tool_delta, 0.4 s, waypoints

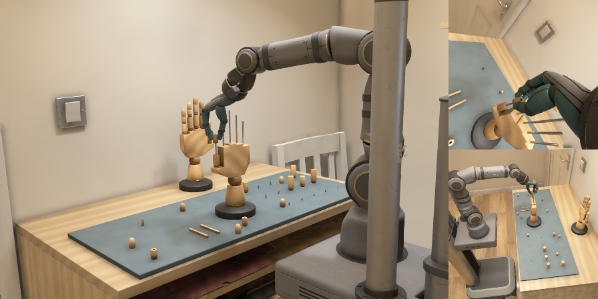R -30 241 1284, 1 100 4, -85 -2 53, 7, tips 12 28 104, 20 47 105, 5 48 105. Base. Camera 474, -1 21 98, 100 3 0

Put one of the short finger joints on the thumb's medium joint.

R502500529502492500499t500499500i500501500m500501500 B500500500
